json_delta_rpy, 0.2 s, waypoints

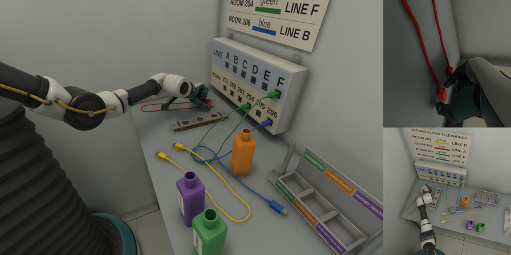R 696 -300 16, 48 -54 -69, 75 66 0, 17, tips 15 24 124, 15 69 126, 6 43 74, -10 40 66, -21 40 59. Base. Camera 54 -666 442, 65 46 -60, 56 -83 -2

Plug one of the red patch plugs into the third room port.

{"arm": {"position": {"x": -0.2, "y": 0.0, "z": -0.1}, "grip": 0.10, "thumb": {"thumb_x": 0.0, "thumb_y": 5.0, "thumb_z": 0.0}, "index": {"index_x": 0.0, "index_y": -6.0, "index_z": 0.0}, "middle": {"middle_x": -0.1, "middle_y": 0.6, "middle_z": -0.4}, "ring": {"ring_x": -0.1, "ring_y": 0.0, "ring_z": -0.8}, "little": {"little_x": -0.5, "little_y": -0.1, "little_z": -0.7}}, "base": {"forward": 0.2, "left": -0.1, "turn_left": 0.0}}
